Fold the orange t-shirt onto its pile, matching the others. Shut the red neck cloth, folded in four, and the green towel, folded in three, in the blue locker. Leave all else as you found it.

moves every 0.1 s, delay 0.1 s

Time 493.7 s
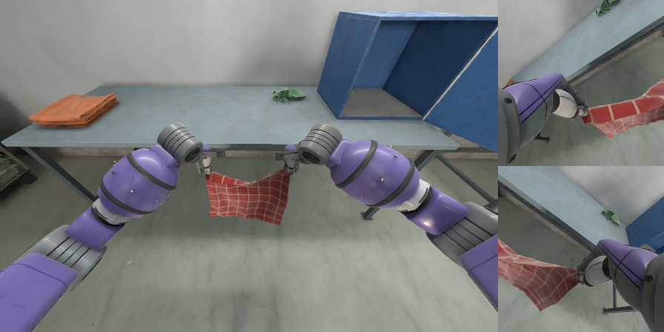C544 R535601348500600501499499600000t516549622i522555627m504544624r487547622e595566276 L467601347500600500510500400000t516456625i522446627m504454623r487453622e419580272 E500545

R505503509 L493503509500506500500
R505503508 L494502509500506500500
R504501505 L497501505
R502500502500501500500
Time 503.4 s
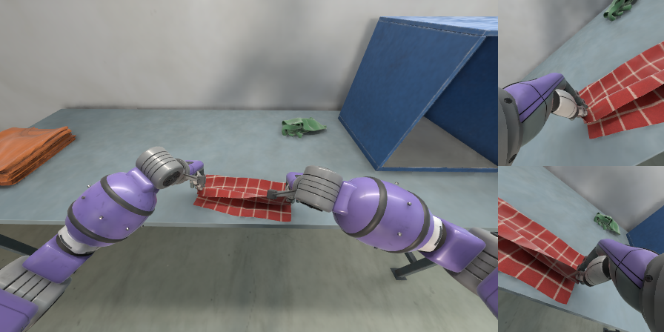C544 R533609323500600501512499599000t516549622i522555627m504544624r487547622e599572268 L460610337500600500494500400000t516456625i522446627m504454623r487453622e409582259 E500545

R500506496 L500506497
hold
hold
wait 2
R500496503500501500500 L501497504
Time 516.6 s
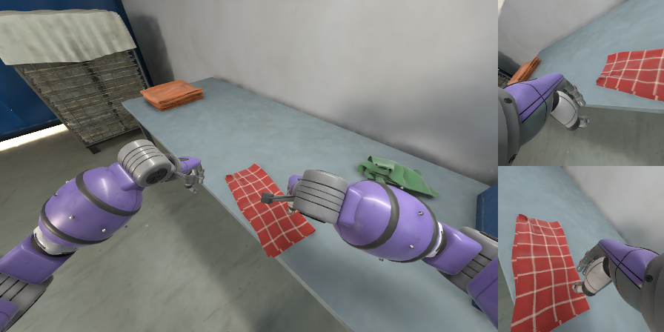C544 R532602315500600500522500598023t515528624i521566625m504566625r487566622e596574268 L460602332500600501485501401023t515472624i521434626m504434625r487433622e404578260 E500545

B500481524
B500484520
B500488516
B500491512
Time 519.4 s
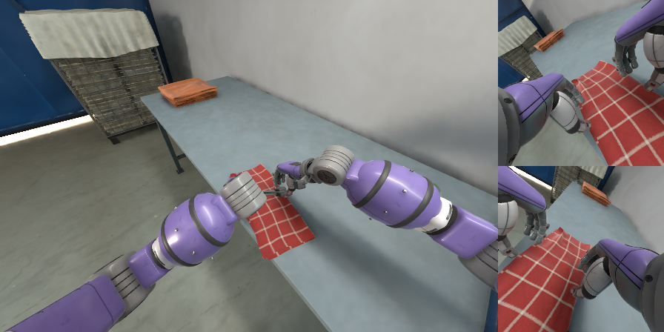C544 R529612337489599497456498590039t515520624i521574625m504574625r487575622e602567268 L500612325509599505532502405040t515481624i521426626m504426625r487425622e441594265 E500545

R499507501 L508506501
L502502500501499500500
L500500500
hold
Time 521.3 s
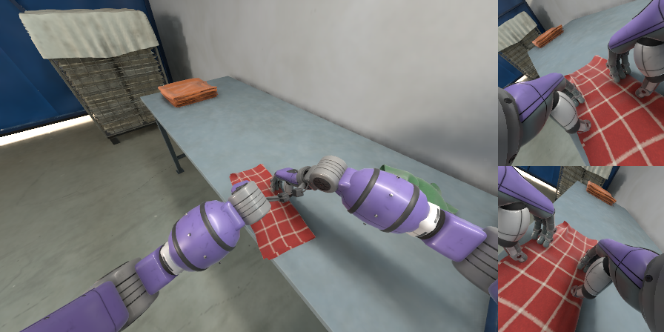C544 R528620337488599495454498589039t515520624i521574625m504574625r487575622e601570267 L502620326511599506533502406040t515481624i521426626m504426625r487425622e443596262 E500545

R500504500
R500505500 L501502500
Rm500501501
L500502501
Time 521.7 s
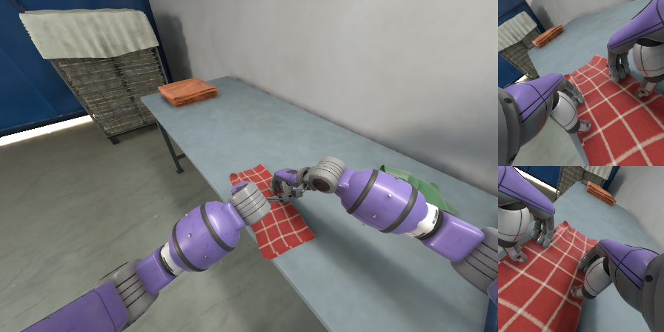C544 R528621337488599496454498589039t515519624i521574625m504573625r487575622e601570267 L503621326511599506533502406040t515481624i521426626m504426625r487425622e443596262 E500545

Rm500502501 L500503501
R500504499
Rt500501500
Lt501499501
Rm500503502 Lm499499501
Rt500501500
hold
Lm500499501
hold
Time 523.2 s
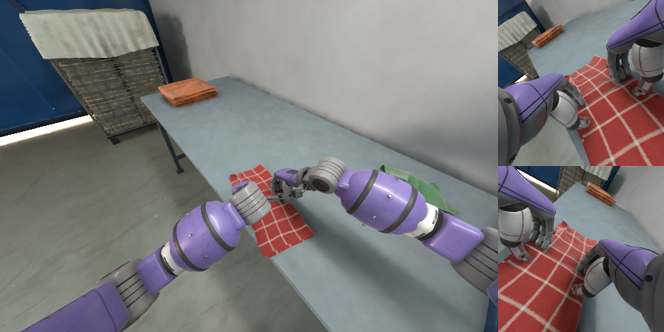C544 R528621338488599497454497589030t515524624i521569625m504569625r487570622e601570267 L503620326511599506533502406028t516474625i521432626m504431625r487432622e444596262 E500545

Rt500504500i500495500r500495500 Lt499494499i500506500m500505500r500506500
Rt500504500i500495500m500496501r500495500 Lt499495499i500506499m500505500r500506499
R500504500t499505500i500495500m500496501r500495500 L500503500i500506500m500504501r500506500
Rt499505500i500495500m500496501r500495500 L500503500t500497500i500505500m500504501r500506500
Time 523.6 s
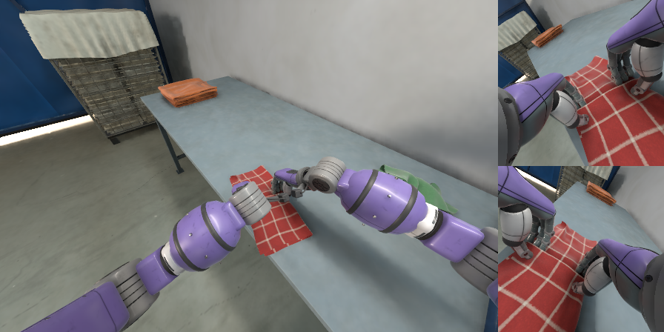C544 R528621337488599496454498589020t516527625i521562625m504563625r487563622e601570267 L503621327511599506533502406014t515468624i521440625m504438625r487439622e444596262 E500545

Rt499505500i500495500m500496501r500494500 Lt500497500i500504500m500504501r500505500
R501505499t500505500i500495500m500496501r500494500 L500504500t500497501i500506500m500504501r500506500
Rt500505500i500495500m500496501r500494500 Lt500496500i500506500m500504501r500506500
Rt500505500i500494500m500496501r500494500 Lt500495500i500506500m500504501r500506500
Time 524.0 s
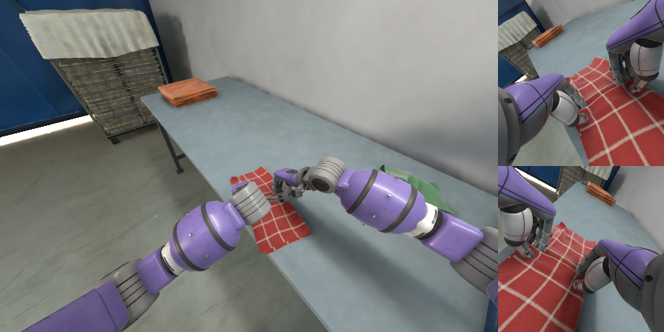C544 R528621338488599496454498589009t515533625i521557626m504557625r487556622e601570267 L503621327511599506533502406007t515466625i521445626m504444625r487446622e444596263 E500545

Rt500506500i500494500m500496501r500494500 L500504500t500493499i500507498m500505500r500506500
Rt500507499i500493499m500496500r500494500 L500503499t500496499i500504499m500501500
Rt500508499i500493498m500501500r500495500 Lt502479493i499512495m500505498
Rt500513496i499491497m500498499 Lt504464483i497520490m501509495
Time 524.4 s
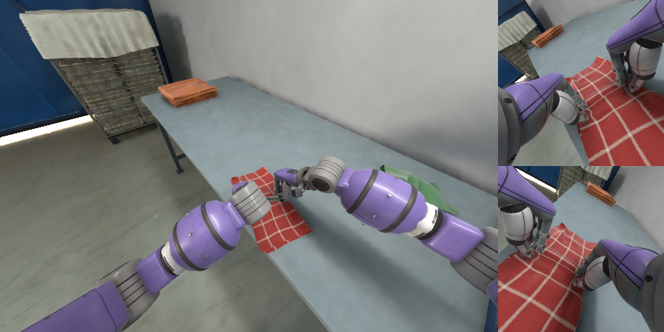C544 R528620338488599496454498589002t515535625i521552626m504552625r487549622e601570267 L503620327511599506533502406003t515465625i521449626m504446625r487453622e444596263 E500545

Rt503529488i498483493m500493497 Lt506455473i497527485m501513493
R500505499t505542477i497475487m500487494 L500503501t506456474i496526486m501511494
Rt506545473i497473485m501487493
Rt506546473m502487493
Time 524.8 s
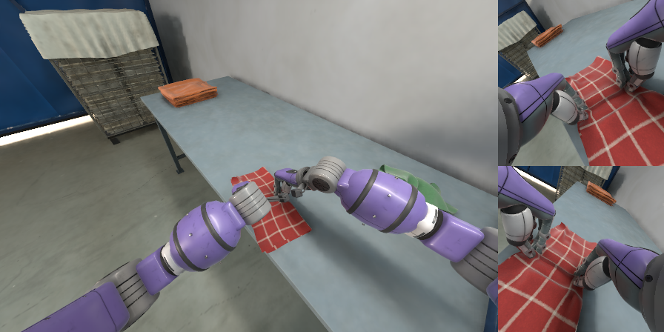C544 R528621337488599496454498589000t516537625i522551626m502552625r487547622e601570267 L503621327511599506533502406000t516463625i521449626m506448624r487453622e444596262 E500545

Ri496472485 Li497527485
hold
Rm501486493
R501502500i496471484 L499500500
R501497500500500499500 L499495500
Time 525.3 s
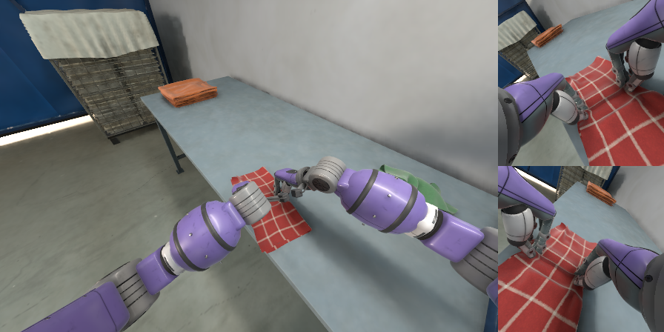C544 R528620337487599496454498589000t516537625i522551626m506552625r487547622e601570267 L503621326512599506533501406000t516463625i521449626m506448624r487453622e444596262 E500545

R501488500 L499487500
R501479500 L499478500
R501475500 L499474500500500501500
R501474501 L499474500
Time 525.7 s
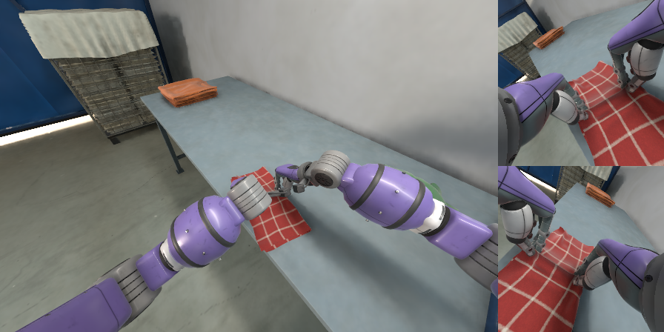C544 R528614337488599496454498589000t517537625i522551626m508552625r487547622e602568268 L502614326511599506533502406000t516463625i521449626m506448624r487453622e444595264 E500545

R501473502 L499473500
R500474501 L499474501e503491513
R500473501 L499474501
R499473502 L499474501
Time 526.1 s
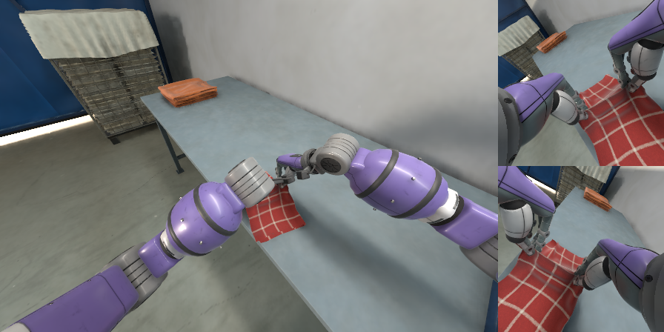C544 R528603337488599496454498589000t517537625i522551626m508552625r487547622e603565270 L502602327511599506533502406000t516463625i521449626m506448624r487453622e446592269 E500545

R499474502 L500474501500501500500e494481522
R499475502 L501473502e472455543
R498475503499501499500 L497475503e465442546
R497475503 L494476504e477454530
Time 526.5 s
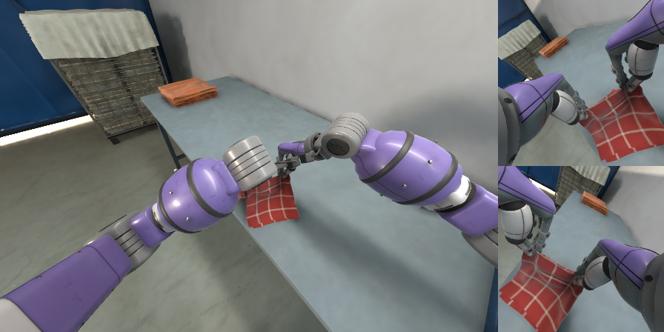C544 R528592338488599496454498589000t517537625i522551626m508552625r487547622e603560273 L502591327510599506532503405000t516463625i521449626m506448624r487453622e442582280 E500545

R497474504500501500500 L495475505499501500500e488468518
R497474505500502500500 L496474506499502500500e492474514
R497478505500502500500 L496477507499502500500e494479511
R497482505 L496482506e496485507
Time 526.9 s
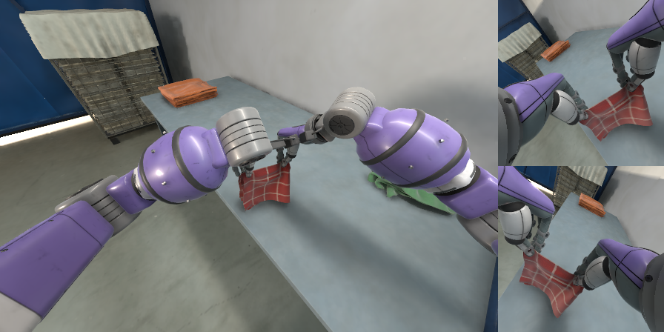C544 R526581340489599496456499590000t517537625i522551626m508552625r487547622e601556277 L500580329510599506531502405000t516463625i521449626m506448624r487453622e435566290 E500545

R498488503500501500500 L497489504500501500500e497491503
L499495502
hold
L500500500
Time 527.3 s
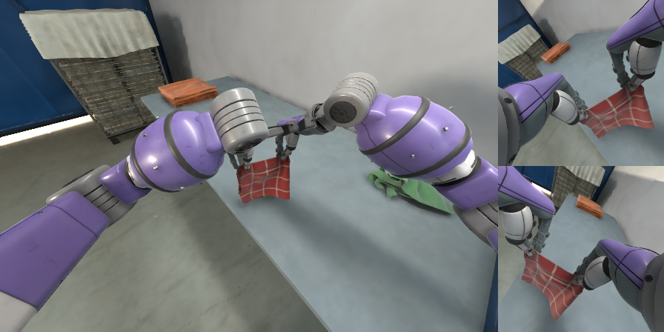C544 R525577341489599496458499591000t517537625i522551626m508552625r487547622e599554280 L499576331510599505530502405000t516463625i521449626m506448624r487453622e434561292 E500545

hold
hold
hold
hold
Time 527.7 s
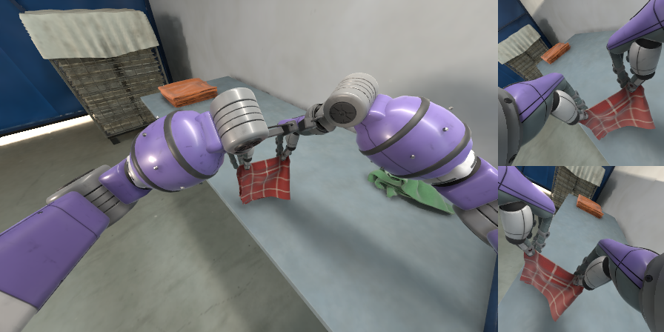C544 R525577341489599496458499591000t517537625i522551626m508552625r487547622e599554279 L499576331510599505530502405000t516463625i521449626m506448624r487453622e434561292 E500545

hold
hold
hold
hold
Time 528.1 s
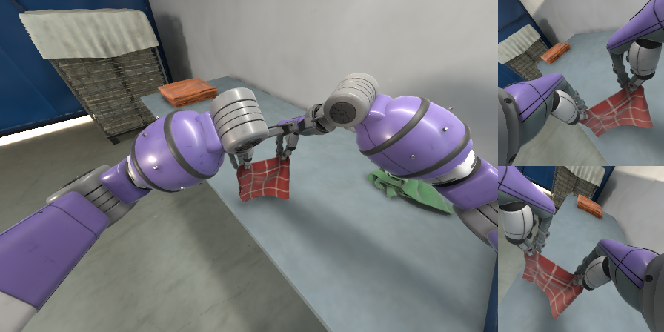C544 R525577341489599496458499591000t517537625i522551626m508552625r487547622e599554279 L499576331510599505530502405000t516463625i521449626m506448624r487453622e434561292 E500545

hold
hold
hold
hold
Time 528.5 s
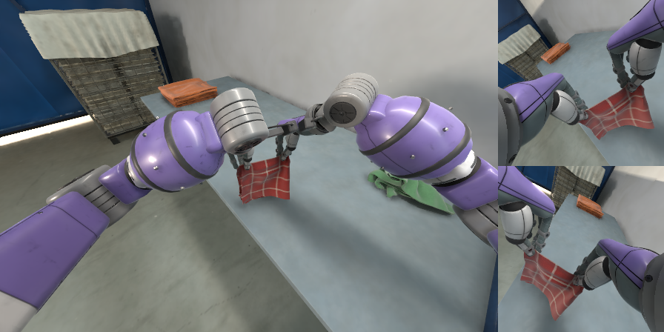C544 R525577341489599496458499591000t517537625i522551626m508552625r487547622e599554279 L499576331510599505530502405000t516463625i521449626m506448624r487453622e434561292 E500545

hold
hold
hold
hold
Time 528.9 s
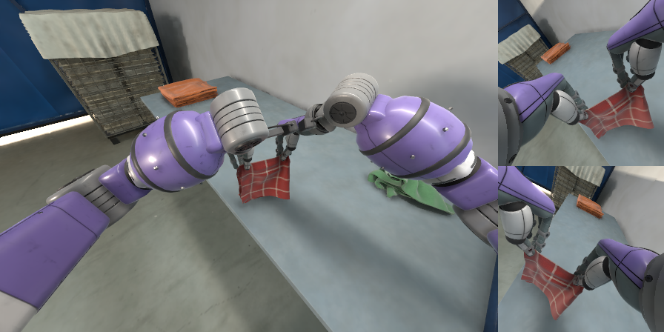C544 R525577341489599496458499591000t517537625i522551626m508552625r487547622e599554279 L499576331510599505530502405000t516463625i521449626m506448624r487453622e434561292 E500545

hold
hold
hold
hold
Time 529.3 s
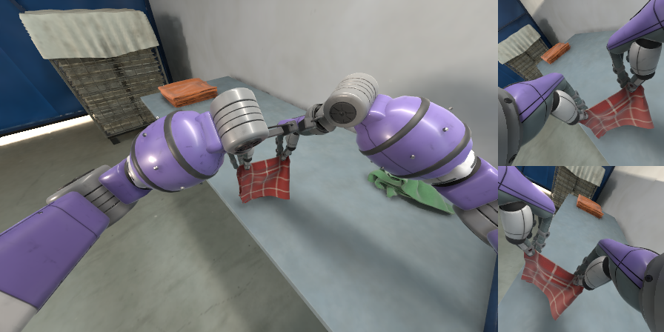C544 R525577341489599496458499591000t517537625i522551626m508552625r487547622e599554279 L499576331510599505530502405000t516463625i521449626m506448624r487453622e434561292 E500545

hold
hold
R498499504500502500500 L497499505500502500500
R496499507500504500500 L494499511500505499500e487491501
R493498510500507500500 L491499517500507499500e480485501
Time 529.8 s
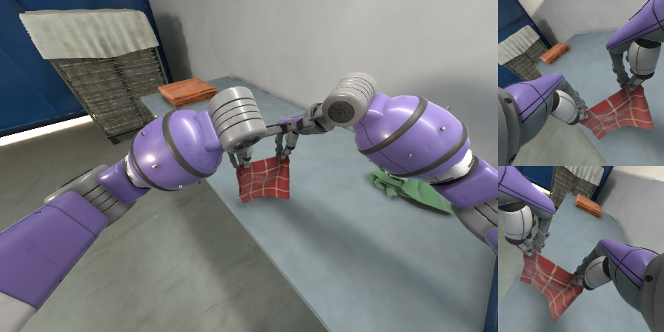C544 R525576342488599496459499591000t517537625i522551626m508552625r487547622e599554280 L499576332511599505528502404000t516463625i521449626m506448624r487453622e434561292 E500545

R491498513500509500500 L489498521500509500500e481487499
R490497514500509500500 L488497523500510500500
R491498514501509500500 L488498523500509499500
R491498514501509500500 L488498523500509499500
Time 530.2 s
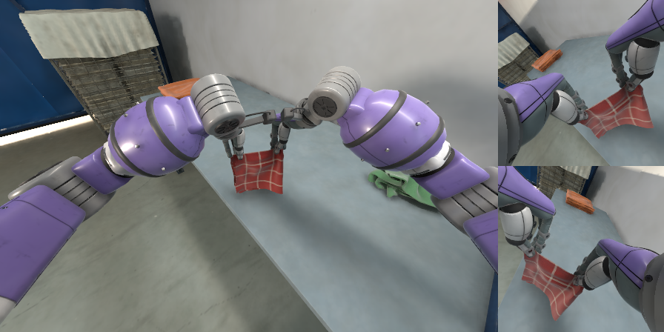C544 R521575347488599498471499596000t516537625i522551626m508552625r487547622e593554284 L494575341511599503515502401000t516463625i521449626m506448624r487453622e426556292 E500545

R490498514500510500500 L488498524500510500500
R490497514500510500500 L488498524501510500500
R491498514501509500500 L488498523501509499500
R492498511501507500500 L490498518500507499500
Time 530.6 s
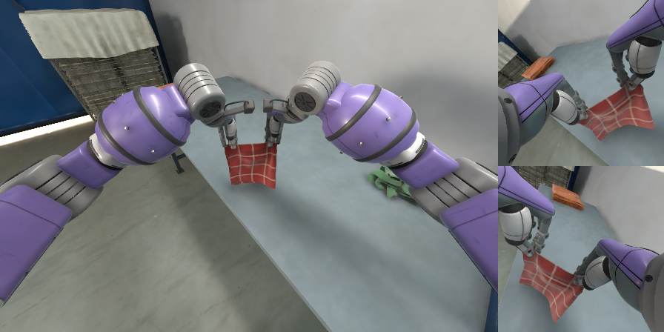C544 R517574354488599500485499599000t516537625i522551626m508552625r487547622e586553289 L489574351512599502501502400000t516463625i521449626m506448624r487453622e422554290 E500545

R494499508500505500500 L493499513500505500500
R498500504500503500500 L496499507501503500500
R500500501
hold
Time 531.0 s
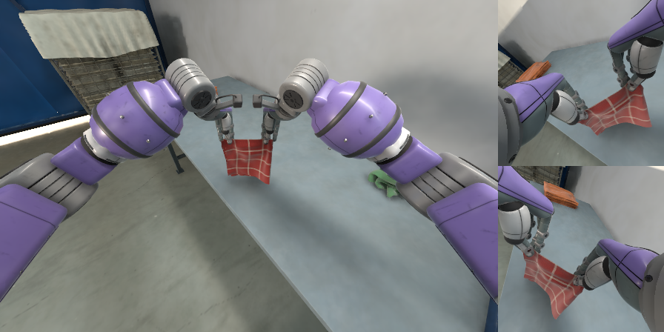C544 R515574357487599501492498600000t516537625i522551626m508552625r487547622e582553291 L486574356513599501494502400000t516463625i521449626m506448624r487453622e421553290 E500545

hold
hold
hold
hold
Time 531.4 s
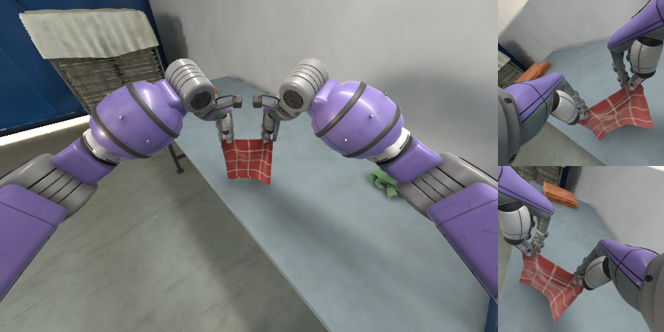C544 R515574357487599501492498600000t516537625i522551626m508552625r487547622e582553291 L486574356513599501494502400000t516463625i521449626m506448624r487453622e420553290 E500545

hold
hold
hold
hold
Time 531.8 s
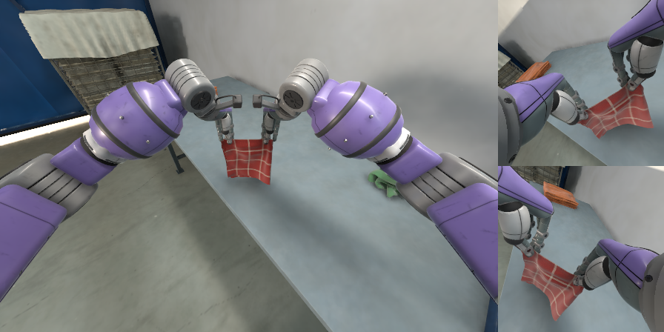C544 R515574357487599501492498600000t516537625i522551626m508552625r487547622e582553291 L486574356513599501494502400000t516463625i521449626m506448624r487453622e420553290 E500545

hold
hold
hold
hold
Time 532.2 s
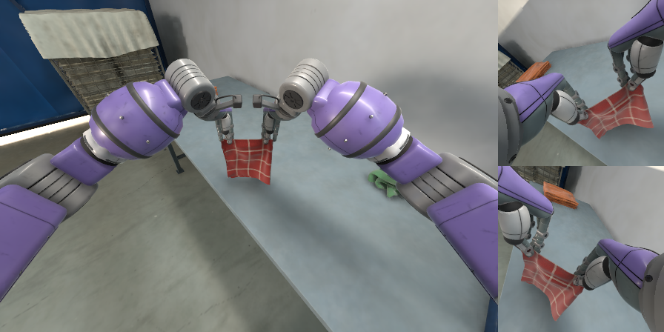C544 R515574357487599501492498600000t516537625i522551626m508552625r487547622e582553291 L486574356513599501494502400000t516463625i521449626m506448624r487453622e420553290 E500545

hold
hold
hold
hold
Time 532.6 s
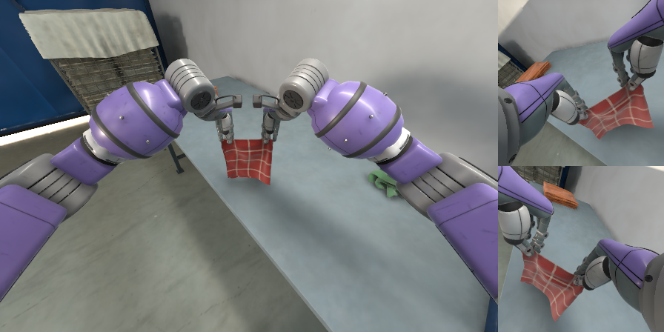C544 R515574357487599501492498600000t516537625i522551626m508552625r487547622e582553291 L486574356513599501494502400000t516463625i521449626m506448624r487453622e420553290 E500545

hold
hold
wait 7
B497501498
B488503495
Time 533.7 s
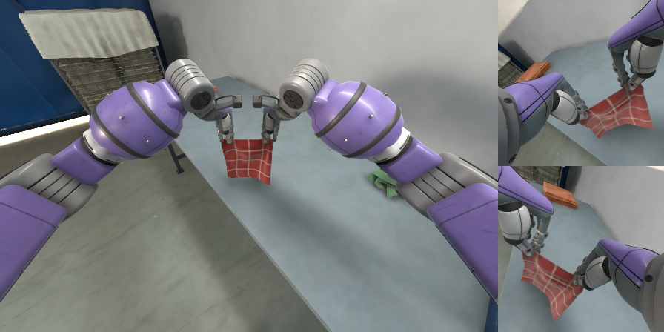C544 R515574357487599501492498600000t516537625i522551626m508552625r487547622e582553291 L486574356513599501494502400000t516463625i521449626m506448624r487453622e420553290 E500545

B476507490
B465510485
B455512481
B447514477
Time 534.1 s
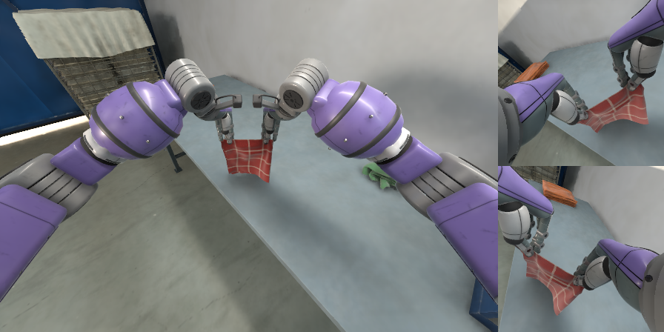C545 R515574357487599501492498600000t516537625i522551626m508552625r487547622e582553291 L486574356513599501494502400000t516463625i521449626m506448624r487453622e420553290 E500545

B442516475
B439518474
B438518473
B441517474
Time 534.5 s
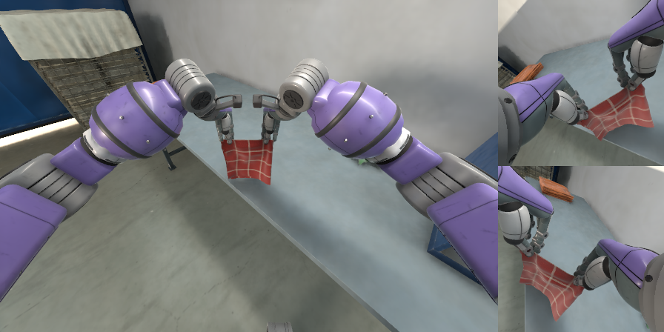C544 R515574357487599501492498600000t516537625i522551626m508552625r487547622e582553291 L486574356513599501494502400000t516463624i521449626m506448624r487453622e420553290 E500545

B445515476
B450514478
B459512482
B469509487
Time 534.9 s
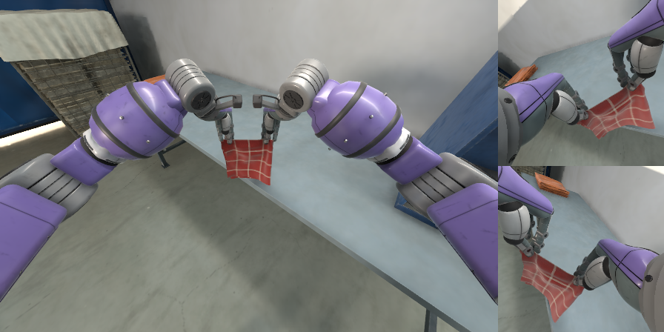C544 R515574357487599501492498600000t516537625i522551626m508552625r487547622e582553292 L486574356513599502494502400000t516463624i521449626m506448624r487453622e420553291 E500545

B480505491
B491502496
B495498495
L500501502 B490493487
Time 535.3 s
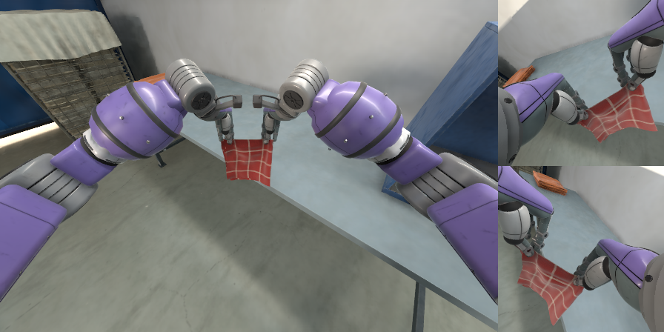C544 R515574357487599501492498600000t516537625i522551626m508552625r487547622e582553292 L486574356513599502494502400000t516463624i521449626m506448624r487453622e420553291 E500545

B480488476
B470484467
B461481458
B454478450
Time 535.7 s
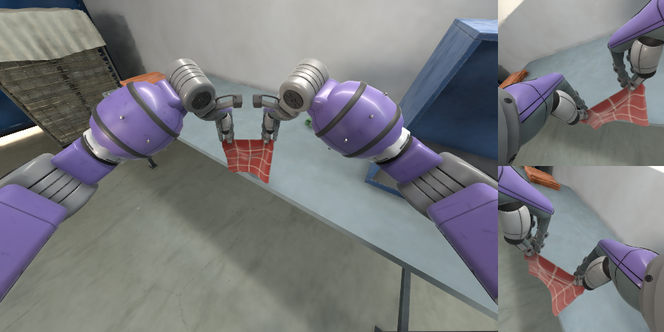C545 R515574356488599501492498600000t516537625i522551626m508552625r487547622e582553291 L487574356513599501494502400000t516463624i521449626m506448624r487453622e421553290 E500545

B449475443
B444472438
B442471435
B439470432
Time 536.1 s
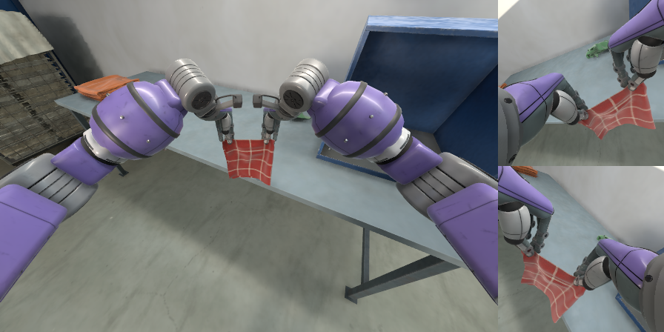C545 R515574357487599501492498600000t516537625i522551626m508552626r487547622e582553291 L487574356513599501494502400000t516462624i521449626m506449624r487453622e420553290 E500545

B440471432
B441471434
B443472436
B447474441
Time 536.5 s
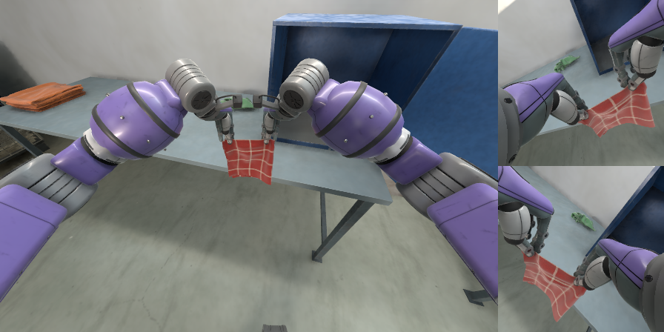C544 R515574357487599501492498600000t515537625i522551626m508552626r487547622e582553291 L486574356513599501494502400000t516462624i521449626m506449624r487453622e420553290 E500545

B451476446
B458479453
B466483461
B474486470
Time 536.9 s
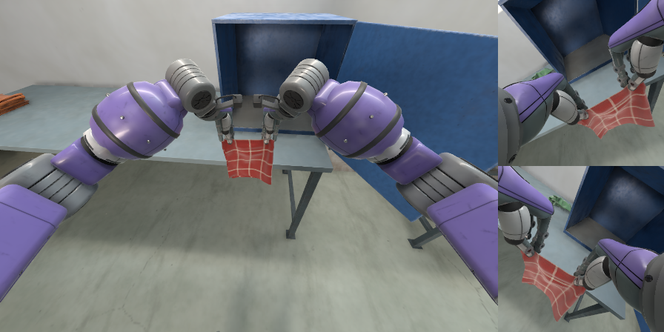C544 R515574357487599501492498600000t515537625i522551626m508553626r487547622e581553292 L486574356512599502494502400000t516462624i521449626m506449624r487453622e420553291 E500545

B483490480
B492495490
hold
hold
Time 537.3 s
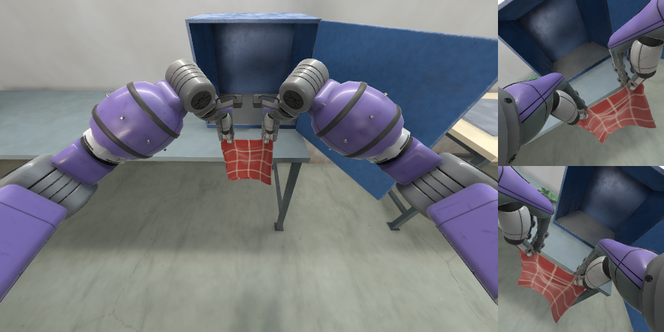C544 R515574357487599501492498600000t515537625i522551626m508553626r487547622e581553292 L486574356512599502494502400000t516462624i521449626m506449624r487453622e420553291 E500545

hold
hold
hold
R500500500
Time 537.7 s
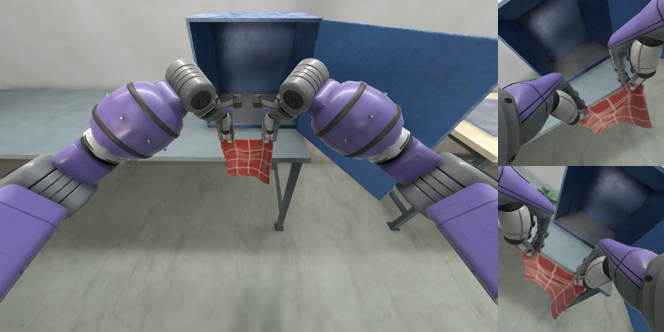C544 R515574357487599501492498600000t515537625i522551626m508553626r487547622e582553291 L487574356513599501494502400000t516462624i521449626m506449624r487453622e420553290 E500545

hold
hold
hold
L500500500
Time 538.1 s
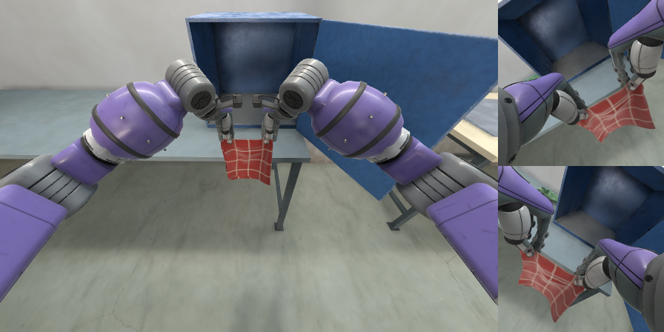C544 R515574357487599501492498600000t515537625i522551626m508553626r487547622e582553291 L487574356513599501494502400000t516462624i521449626m506449624r487453622e420553290 E500545

hold
R500500500
hold
hold
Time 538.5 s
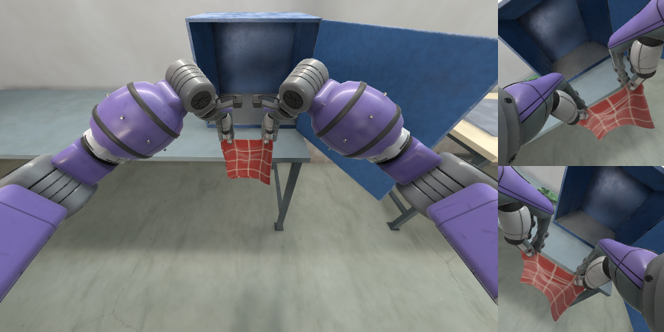C544 R515574357487599501492498600000t515537625i522551626m508553626r487547622e582553291 L487574356513599501494502400000t516462624i521449626m506449624r487453622e420553290 E500545

hold
hold
hold
hold
